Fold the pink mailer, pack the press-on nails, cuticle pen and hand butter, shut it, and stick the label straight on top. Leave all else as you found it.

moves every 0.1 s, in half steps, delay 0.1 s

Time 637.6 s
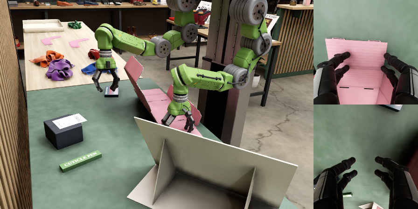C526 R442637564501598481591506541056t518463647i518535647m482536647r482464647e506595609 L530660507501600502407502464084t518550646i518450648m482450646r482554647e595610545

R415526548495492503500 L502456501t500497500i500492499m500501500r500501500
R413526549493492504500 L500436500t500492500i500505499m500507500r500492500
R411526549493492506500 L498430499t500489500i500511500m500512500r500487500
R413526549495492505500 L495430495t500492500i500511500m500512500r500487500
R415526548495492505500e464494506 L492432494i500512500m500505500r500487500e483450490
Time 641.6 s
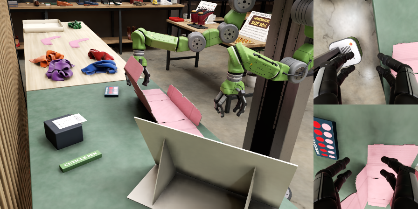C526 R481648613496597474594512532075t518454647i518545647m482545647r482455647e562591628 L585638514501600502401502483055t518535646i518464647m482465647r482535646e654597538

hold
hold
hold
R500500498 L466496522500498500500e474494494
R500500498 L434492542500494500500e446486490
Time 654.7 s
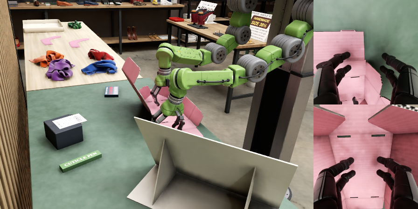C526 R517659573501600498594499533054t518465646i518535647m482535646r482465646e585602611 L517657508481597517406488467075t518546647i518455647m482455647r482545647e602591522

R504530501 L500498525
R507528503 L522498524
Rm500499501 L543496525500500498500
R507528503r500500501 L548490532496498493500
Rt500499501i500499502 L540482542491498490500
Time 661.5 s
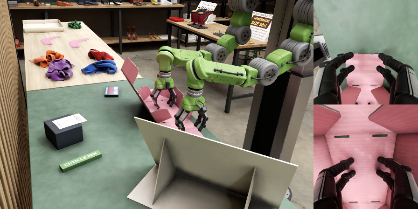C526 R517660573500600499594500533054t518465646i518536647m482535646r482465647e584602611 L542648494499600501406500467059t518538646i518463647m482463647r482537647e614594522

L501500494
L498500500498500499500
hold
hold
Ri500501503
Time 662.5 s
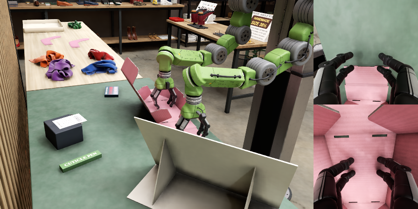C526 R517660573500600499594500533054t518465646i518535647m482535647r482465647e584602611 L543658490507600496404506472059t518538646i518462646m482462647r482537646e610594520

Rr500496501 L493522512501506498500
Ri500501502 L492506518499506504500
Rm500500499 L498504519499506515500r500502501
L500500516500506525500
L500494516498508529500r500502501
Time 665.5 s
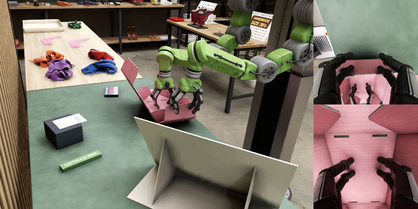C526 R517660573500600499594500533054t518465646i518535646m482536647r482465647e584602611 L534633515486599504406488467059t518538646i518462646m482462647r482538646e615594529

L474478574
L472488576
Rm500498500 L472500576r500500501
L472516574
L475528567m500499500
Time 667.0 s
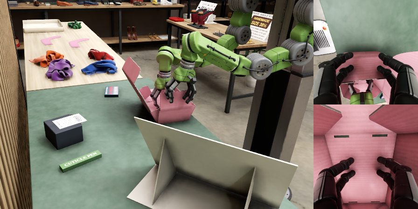C526 R517660573500600499594500533054t518465646i518535646m482535646r482465646e584602611 L531630525484599504406486467059t518538646i518462646m482461647r482538647e613593533

hold
L498502500
R507528503t500497500i500506502m500501500r500494501 L500502492m500500499
R507522503t500491500i500513502m500508500r500487500 L510498457500508498500t500499500i500501500m500502499r500499500
R507516503t500489500i500518501m500513500r500482500 L523496423501512496500t500503500i500497500m500498499r500503500
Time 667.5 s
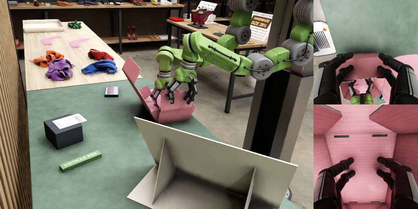C526 R517660573501600499594500533058t518462646i518535646m482537646r482464646e584602611 L532630521485599504406487470059t518538646i518462646m482462647r482538647e613593531

R507510503i500520501m500514500r500480500 L524496427501500498500t500507500i500494500m500494500r500506500
R509504502i500522501m500511500r500484500 L521500450502484500500
R511498504i500521500m500502500 L520498471504472501500i500496500
R510490506t501504501i500502501m500497500r500501500 L519498483504466501500
R505466503t501508500i500493499m500490500r500511500 L518500488504464501500
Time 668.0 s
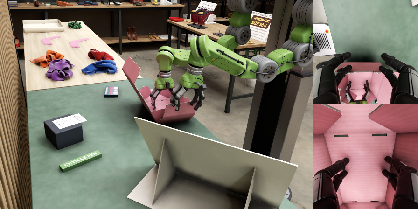C526 R518659573501600499594499533085t518455646i518556647m482549647r482443647e585602611 L537630508485599505411489455072t518544646i518457647m482456647r482543647e616594526

R502446501t500506500m500488500r500512500 L515502486504464501500
R502440500t500504500i500491499m500489500r500512500 L515502484505464503500r500501500
R500440500t500503500i500489500m500495500r500512500 L515502486505462503500
R500440500t500503500i500489500m500496500r500510500 L516502488507462503500
R500442502t500504500i500495500m500497500r500505500 L514502489507464503500
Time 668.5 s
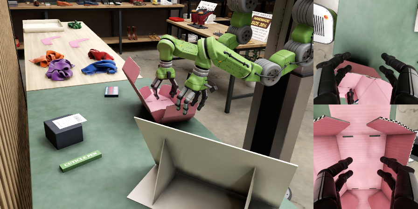C526 R517644573500600498594500533060t519463646i518539647m482537647r482462647e584597611 L541630504481598504432490427072t518545646i518456647m482456647r482544647e620597526

R499458504500506498500i500495500r500504500 L514502491507464503500
R494474508500514498500t500506500i500492499m500491499r500508499 L516502490507464503500
R490486510500518498500t500501500i500498500m500499500r500502500 L514502491507464503500
R489490513500520498500i500499500 L513502493507464503500
R489492513500520498500i500502500r500498500 L515502493507464503500
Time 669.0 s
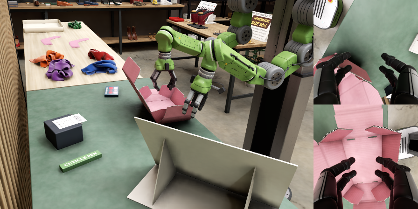C526 R515637575501600497598499521050t519467647i518533647m482532647r482467647e581594611 L544631502477597503461494408072t518545646i518456647m482456647r482544647e624601526

R489492513498520499500 L515504493509466502500
R487492515498520499500 L513502495509466502500
R487490515500522498500 L513502495507464504500
R487490515500522498500 L513504495507464504500
R487488515498520499500 L514504497509464502500
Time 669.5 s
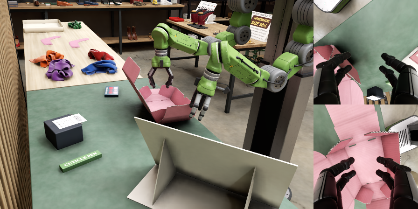C526 R511634579503600496600497502052t519466647i518534646m482534647r482466646e578592612 L547632500473596502493500400072t518545646i518456647m482456647r482544647e628604526

R487488515498520499500 L514502497511464502500
R487488515500520498500 L512502497511466504500
R487488515499520496500 L512502499509466504500
R487490513499520496500 L513504501509464504500
R487490513500522498500 L511504502511464504500
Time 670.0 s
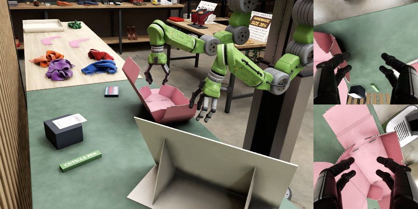C526 R507632583505600494598494483052t519466647i518534646m482534647r482466646e574591613 L550632499469595502527510404072t518545646i518456647m482456647r482544647e632607527

R487490515500522498500e487486505 L511504502511466504500
R487490515500520498500e489482505 L511504502511466504500
R487488515498520499500 L511504502511466504500
R489490515498520499500 L509504504511466504500
R489492513499520496500 L510502506511464504500
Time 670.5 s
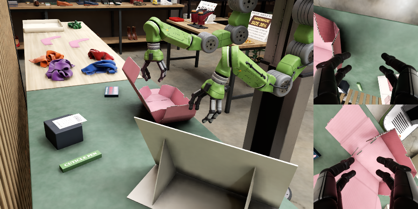C526 R504629587505599491593492464052t519466647i518534646m482534647r482466646e571588614 L552634500466594501555521419072t518545646i518456647m482456647r482544647e636610528

R489494513499520496500e482486504 L510506506513464503500
R487494513500520498500e486484503 L508504506513466505500
R489496513500520498500e488490503 L508504508512466506500
R489496513499522496500e484498504 L508504508511466504500e514504509
R490496510499522496500 L507504511513466503500
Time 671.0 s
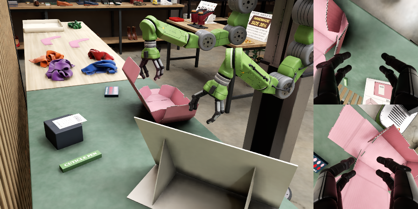C526 R500628590507599490584488447052t519466647i518534646m482534647r482466646e568585615 L554635502462593500577531444072t518545646i518456647m482456647r482544647e640612530

R490498510500520498500 L505504511513466505500
R490502510500520498500 L505508513515466505500
R490504509499520496500 L505506513515468505500
R492506508499520496500 L503506514513468505500
R494508508501520496500 L504506516513466505500
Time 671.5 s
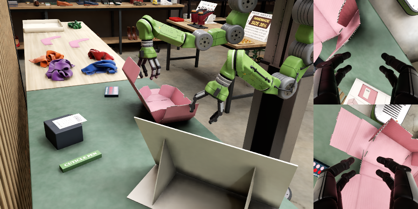C526 R497629592508599488572485432052t519466647i518534646m482534647r482466646e565586616 L554637505459591500588540475072t518545646i518456647m482456647r482544647e644614533

R493510506501520496500 L504506518515466505500
R493512506499520496500 L502506518515466505500
R493514506500520498500 L502508518515468505500
R495516505500520498500 L502506518515470505500
R499510502500512498500 L501504512509480504500
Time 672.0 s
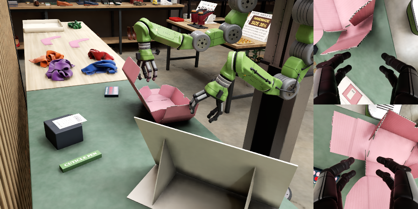C526 R494633593510599486559483421052t519466647i518534646m482534647r482466646e563587617 L554639509455590499589544506072t518545646i518456647m482456647r482544647e647615535

R500502500500504500500 L501500504
R502498500
hold
hold
hold
R504498501 L504498501
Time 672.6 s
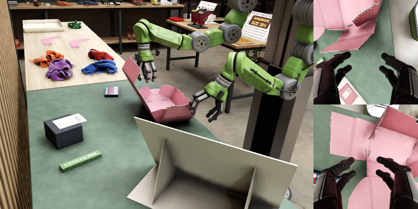C526 R494634594510599486556483419052t519466647i518534646m482534647r482466646e562588617 L554639510454589499588545512072t518545646i518456647m482456647r482544647e648616535

R504496501
L504496501
hold
hold
L502500500
R506510499t500504500i500496500m500496500r500504500
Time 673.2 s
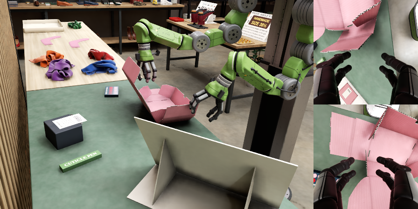C526 R494633594510599486556483419052t519466647i518534646m482534647r482466646e562588617 L554639510454589499588545512072t518545646i518456647m482456647r482544647e649616535

R509532496t500506499i500492499m500492499r500508499
R511550493t500501500i500499500m500498500r500501500
R510556491502500501500t500504499i500495499m500494499r500505499
R509544494t500500501i500501501m500501501r500499501
R505522497m500501500
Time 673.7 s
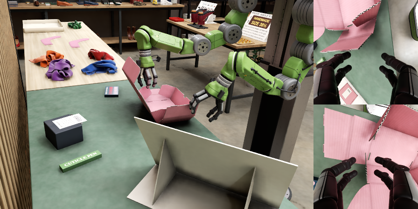C526 R496643592510599487556483419044t519470646i518530646m482529646r482470646e564593617 L554639510454589499588545512072t518545646i518456647m482456647r482544647e649616535

hold
hold
Rt500506500i500494500m500495500r500505500
Rm500495500
Rt500506500i500494500r500505500
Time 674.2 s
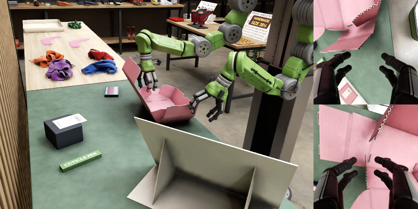C526 R496646592509599487556484419035t519475647i518526647m482526646r482473647e565595617 L554639510454589499588545512072t518545646i518456647m482456647r482544647e649616535

Rt500506500i500494500m500495500r500505500
Rt500506500i500494500r500505500
Rt500506500i500494500m500495500r500505500
Rt500506500i500494500m500495500r500505500
Rt500506500i500494500m500495500r500505500
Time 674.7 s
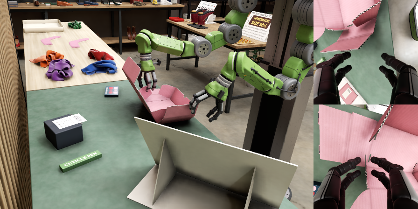C526 R496646592509599487556484419018t519484647i518518647m482520646r482480647e565595617 L554639510454589499588545512072t518545646i518456647m482456647r482544647e649616535

Rt500506500i500494500m500495500r500505500
Rt500506500i500494500m500495500r500505500
Rt500506500i500494500m500495500r500505500
Rt500506500i500494500m500495500r500505500
Ri500494500m500495500r500506500
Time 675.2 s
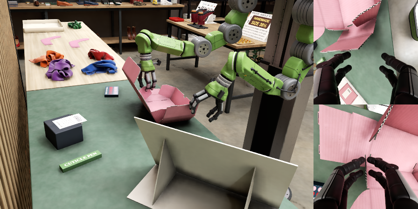C526 R496646592509599487556484419002t519492647i518510647m482513647r482487647e565595617 L554639510454589499588545512072t518545646i518456647m482456647r482544647e649616535

Ri500495500m500495500r500506500
R508500498503504503500i500496499m500495500r500506500
R519504494507516511500t500502499m500495500r500505500
R530506487510526516500t500504499i500494498m500498499r500503499
R534508486510530516500t500506498i500492497m500495498r500506497
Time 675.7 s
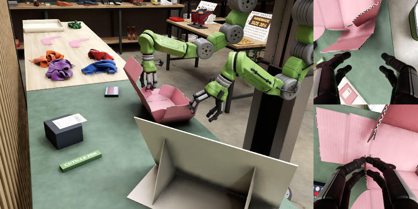C526 R499647591501600490548491413000t519494647i518507648m482508647r482492648e572599616 L554639510454589499588545512072t518545646i518456647m482456647r482544647e649616535

R531508485510530516500m500495497
R527510485507532515500t500505497
R525512484503534512500
R523514484500534508500
R521516483500534508500t500504498
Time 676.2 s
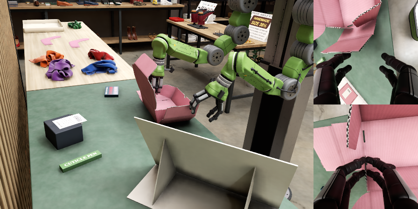C526 R505649587487599497520500402000t519495647i518507648m482508646r482493647e583606615 L555639510454589499588545512072t518545646i518456647m482456647r482544647e649616535

R517514484500534508500i500493497
R514512480500534508500t500504498
R508508480499534506500i500494497
R502512483499528504500t500504498
R500522492
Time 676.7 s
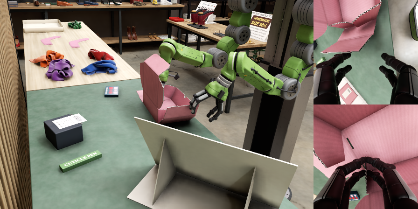C526 R507652582480598502489500401000t519494647i518506647m482508646r482493647e587609614 L555639510454589499588545512072t518545646i518456647m482456647r482544647e649616535

R502534500
R502538501t500503498
R502536501i500495497
R504532501
R505524503
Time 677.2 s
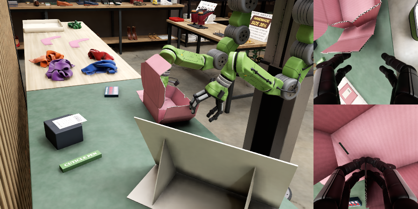C526 R507659582479598502488500401000t519494646i518506646m482508646r482493647e588610614 L555639510454589499588546512072t518545646i518456647m482456647r482544647e649616535

R507524503t500510495i500485493m500486494r500515493
Rt500518490i500474485m500476486r500526485
Rt500522487i500468480m500470481r500531480
Rt500522488i500469481m500471482
Rr500530481
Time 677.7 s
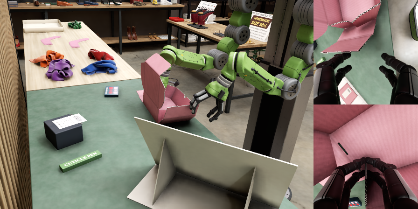C526 R507659582479598502488500401000t518496645i518505645m482506645r482494646e588611614 L555639510454589499588546512072t518545646i518456647m482456647r482544647e648616535

hold
Ri500469481 L498500509
Rt500522488i500468481 L495502524501504504500
L493500543501504506500
L493498557502502508500
L492496565500502508500
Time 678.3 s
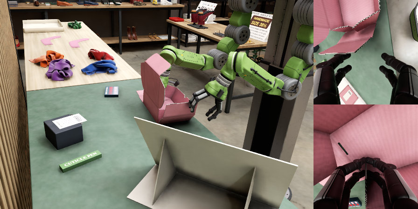C526 R508659582479598502488500401000t518496645i518505645m482506645r482494646e588610614 L554638516452587500587548511072t518545646i518456646m482456647r482544647e651617537

L492496565500504510500
L495496567502504510500
L497498566502504510500
L496500564500502510500t500497500i500504500m500503500r500497500
L493504559502502508500t500493500i500509500m500509500r500491500
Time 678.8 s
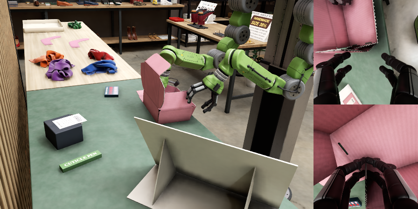C526 R508659582479598502488500401000t518496645i518505645m482506645r482494646e588610614 L552638534444583501583555509072t518544646i518456647m482456647r482544647e657618539

L490506554t500490500i500515499m500514499r500486499
L487510550500502502500t500501500i500499500m500498500r500502500
L482510539500502502500t500501500i500499500m500497500r500503500
L477506518502504501500i500496500m500496500
L471504500504504501500
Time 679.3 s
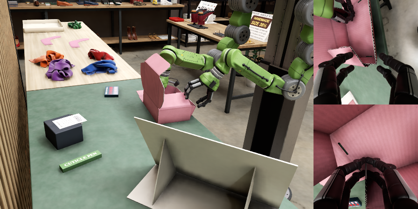C526 R508659582479598502488500401000t518496645i518505646m482506645r482494646e588610614 L549639546441581502581558509063t518540646i518460646m482461647r482539647e656618540

L468504495504502501500i500500501r500499500
L469504497504502501500
L470504497504504499500
L477502497i500501500r500498500
L487502499i500502500
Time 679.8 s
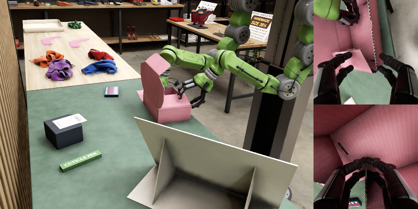C526 R508659582479598502488500401000t518496645i518505646m482506645r482494646e588610614 L541640545441580507581558509064t518539646i518459647m482461646r482540647e649617540

L496500501500500502500
L498502500
Lr500497500
Li500502500
Lt500499500m500501500r500498500
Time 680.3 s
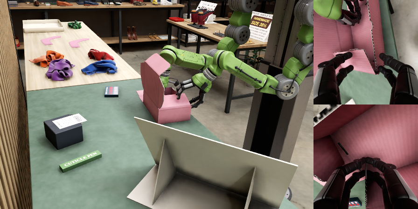C526 R508659582479598502488500401000t518496645i518505646m482506645r482494646e588610614 L541640546440580508580559509063t518539646i518460647m482461646r482540647e649618540

L496506507t500497500i500504500m500504500r500496500
L495514515500502500500t500493499i500510499m500510499r500490499
L494522520502502500500
L492526518t500502500i500501500m500497500r500498500
L491530516
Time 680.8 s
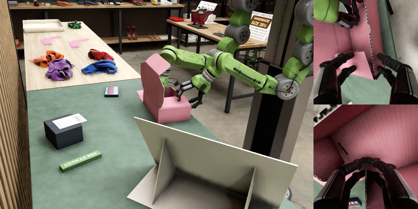C526 R508659582479598502488500401000t518496645i518505646m482506645r482494646e588610614 L540643549441580508580559510051t518534646i518466646m482468646r482537646e650618540

L491534514m500493501r500500501
L494528510i500498500m500497501
hold
hold
Lm500502500r500497500
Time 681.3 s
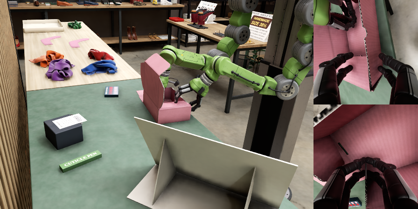C526 R508659582479598502488499401000t518496645i518505646m482506645r482494646e588610614 L539648551440580508580559509059t518538646i518463647m482459647r482539647e650618540

Ri500467480m500470482r500531481 Lt500502500i500498500m500501500r500499500
Rt500524486i500465477m500468480r500533478 L500510498494506499500i500497500
Rm500468479 L503520493486514501500
Rt500525485 L506524488480520501500t500504501i500496500m500498501r500503501
L507520484475522500500r500503501
L505516485473524498500
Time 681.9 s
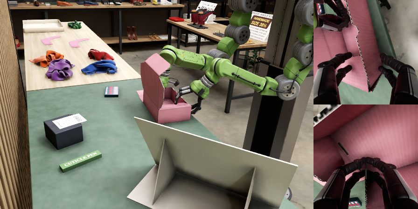C526 R508659582479598502488499401000t518496645i518506646m482506645r482494646e588610614 L540651549441581505580559491068t518542647i518458647m482455647r482543647e652618540

L505512485471526498500t500501500
L502508483470526497500m500502500
L500506484470526497500m500504500
L496504482472526496500m500506499r500496499
L494502485472526496500m500506499r500495499
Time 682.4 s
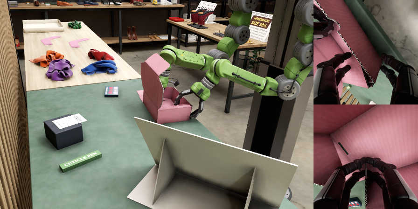C526 R508659582479598502488499401000t518496645i518506646m482506645r482494646e588610614 L541652545443582497575551458070t518543647i518457647m482454647r482544647e651618540

L494500485472526496500m500506499
L496500484472526496500t500499500m500503500r500499500
L494498485474528494500t500495499i500501500m500500501r500496500
L490492490477528491500i500501500m500499500
L486490493479528490500t500499500i500504500m500504500
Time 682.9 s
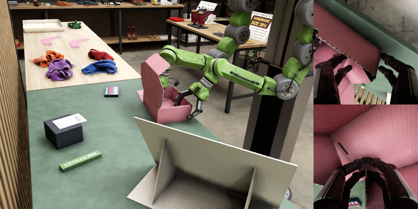C526 R508659582479598502488499401000t518496645i518506646m482506645r482494646e588610614 L540652541446584492562534430072t518541646i518453646m482456647r482540646e648617540

L487490495479528488500t500496500i500512500m500511500r500492500
L487490495479528488500t500494499i500513499m500512499r500491499
L487490495478528487500t500494499i500513499m500509499r500492499
L482494492484524485500t500493499i500513499m500507499r500493499
L487500495491512490500t500494500i500513500m500506500r500494500
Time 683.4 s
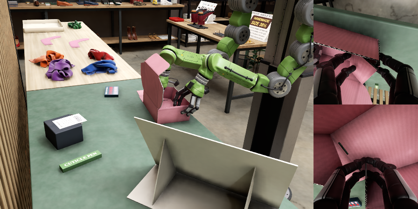C526 R508659582479598502488499401000t518496645i518506646m482506645r482494646e588610614 L536649540453588490544514411057t518534646i518460646m482469646r482530645e639615541

L495502497i500511500m500505500
hold
R500500500500500500500 L500500500500500500500t500495499i500511498m500506499r500494499
Lt500494499
Ri500464476 Lm500505499r500495499
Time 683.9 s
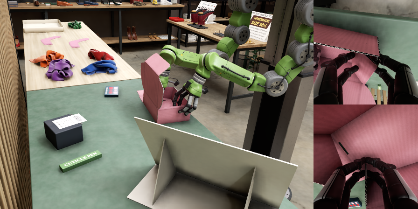C526 R507659581480598502487499401000t518497646i518506646m482506645r482494646e588610614 L535649540455589490543512411042t518528645i518470646m482477645r482523645e638615541

Lt500493499i500508499m500505499r500494499
Lt500492499i500508499m500506499r500493499
Lt500491499i500510499m500506499r500492499
R504504501 L498500500500502498500t500490498i500511498m500507498r500491498
R507514503 L490502500498508490500t500489498i500512498m500509498r500490497
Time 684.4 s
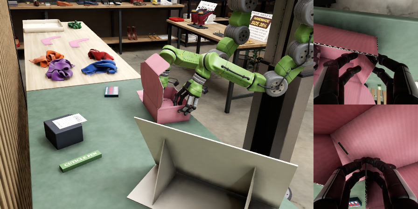C526 R507659582479598502488499401000t518496646i518506646m482506645r482494646e588611614 L535649539455589490543512410034t518525646i518474646m482482644r482519645e638615541

R509524504502498500500 L481504498494514483500t500492498i500508498m500505499r500493498
R509526504501498498500 L470508495493518477500t500494499i500503500m500501500r500496499
L468510493494518473500t500492498i500505499m500503500r500493498
Rr500534477 L476512493496512481500t500485495i500514496m500512496r500482494
Lt500485495i500517495m500515495r500480493
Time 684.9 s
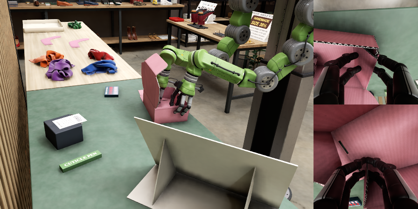C526 R507659582479598502488499401000t518497645i518506646m482506645r482494646e588610614 L531650538469595490533501405033t518524646i518475646m482482644r482521645e625610541

L497512497t500484494i500517495m500516494r500479492
L497512497t500484494i500518494m500517494r500478491
L497512497t500483494i500519494m500519493r500477491
L499514494t500483494i500521493m500520492r500477491
L499514494t500482493i500522492m500522491r500476490
